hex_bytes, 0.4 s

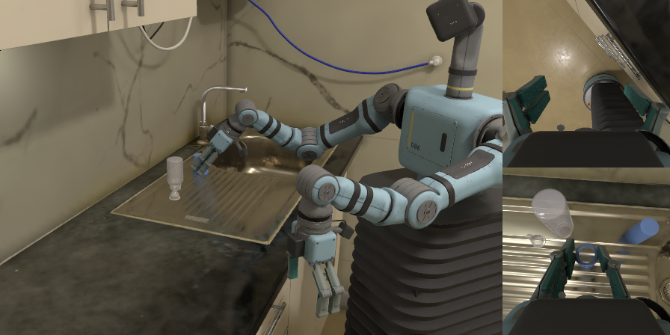R -139 590 1560, -59 79 17, 28 0 96, 39. L 127 596 875, 0 100 0, -42 0 91, 120. Camera 657, 1 36 93, 100 -2 0

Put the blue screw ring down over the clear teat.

8454827B47067E698EC4E800801800800800800000
